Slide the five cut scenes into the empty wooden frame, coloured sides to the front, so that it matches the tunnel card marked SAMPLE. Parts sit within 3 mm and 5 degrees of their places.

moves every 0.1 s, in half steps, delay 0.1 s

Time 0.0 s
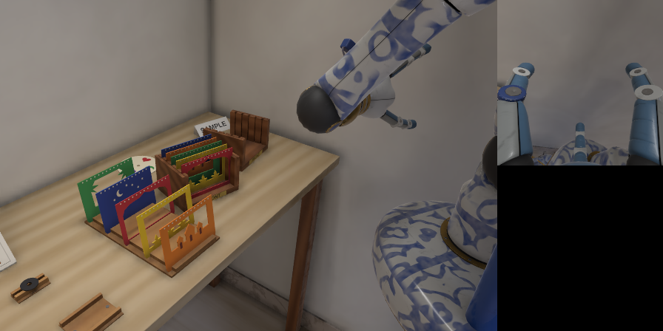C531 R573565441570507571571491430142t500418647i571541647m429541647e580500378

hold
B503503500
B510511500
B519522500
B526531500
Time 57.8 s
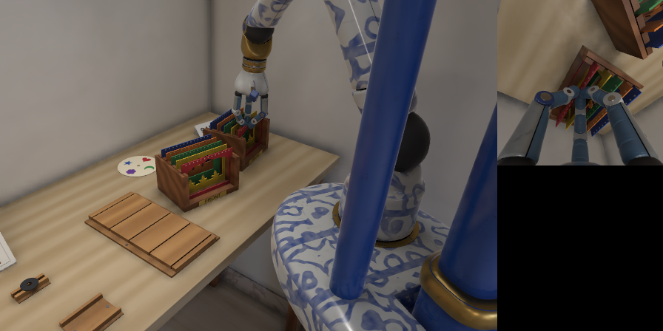C531 R503616503492600504412491547000t500490647i506504646m494504646e533506439

R502482499503500505500t500499500i501500500m499500500
R502466499502500503500t500498500i501500500m499500500
R499452498510500505500t500498499i502501499m498501499
R501446497518500510500t500498499i502501499m498501499
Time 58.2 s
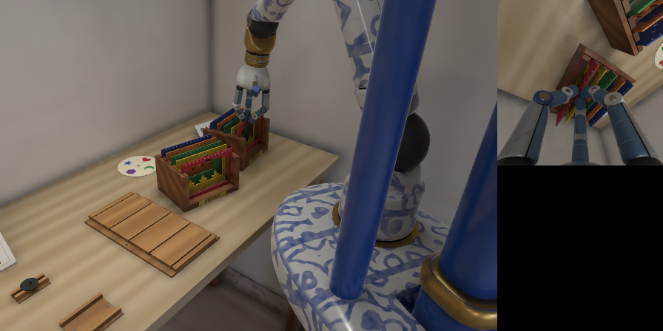C531 R503609503488599509413485547005t500488647i507505646m492505646e538503435

R502450496525500513500t500492500i508504500m492504500
R501458497527502513500t500487500i513507500m488507500
R501462497529502515500t500484500i516509501m484509501
R502464499529500515500t500483500i517509501m483509501
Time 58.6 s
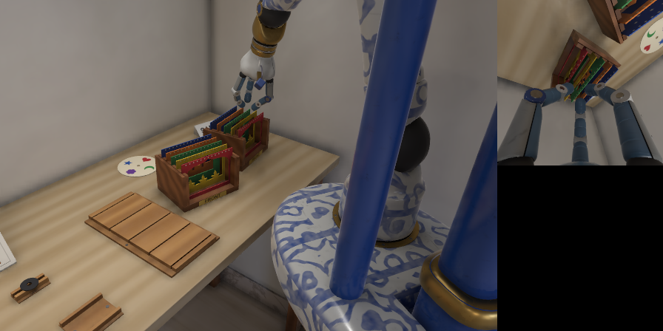C531 R502599503478593529416467542031t500475647i519512646m481511646e548497424

R503464498529500515500t500483500i517509500m483509500
R502464496530502514500t500485500i515508500m486508500
R501464497530502514500t500491500
R502462499529502515500m495503500
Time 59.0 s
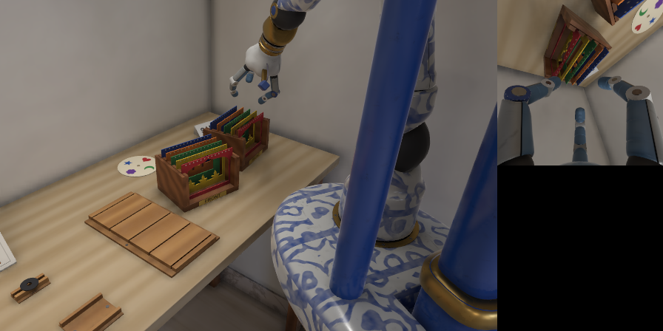C531 R503590503468581549421449534070t500456647i537521647m463521647e557494415

R502462499525500513500
R499468498518500510500
R498482501
R500494500503500501500
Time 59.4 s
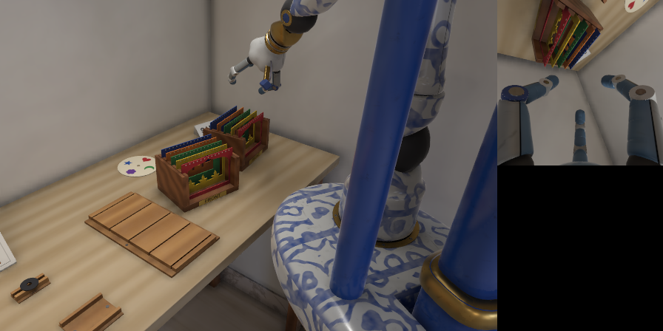C531 R503584503463572559425439526074t500455647i539522647m461522647e563493410

hold
hold
hold
hold
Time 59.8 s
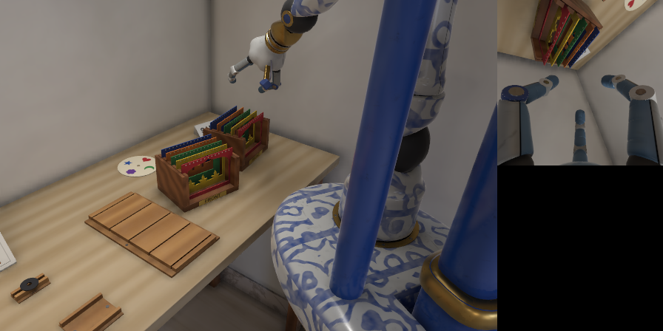C531 R503583503463571559425439526074t500455647i539522647m461522647e563493409

hold
hold
hold
hold
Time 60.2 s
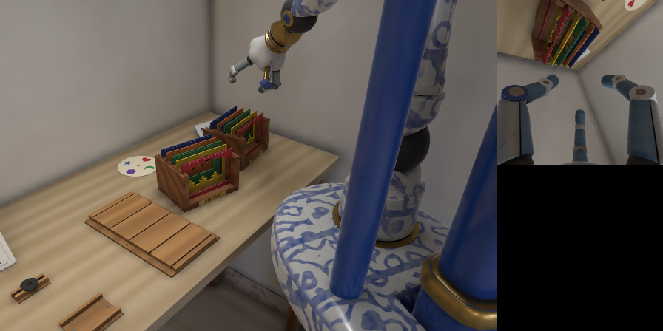C531 R503583503463571559425439526074t500455647i539522647m461522647e563493409

hold
hold
hold
hold
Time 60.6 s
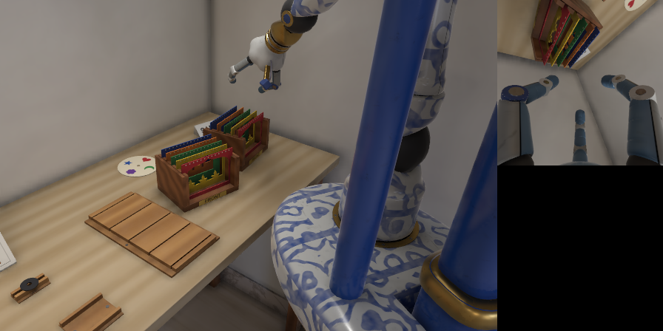C531 R503583503463571559425439526074t500455647i539522647m461522647e563493409

done
